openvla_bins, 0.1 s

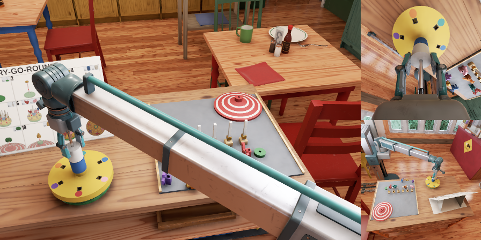R -312 80 914, 1 78 63, 55 -53 65, 42. Base. Camera 1649, -1 -78 -63

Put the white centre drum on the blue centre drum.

128 128 128 128 128 128 87 128 128 128
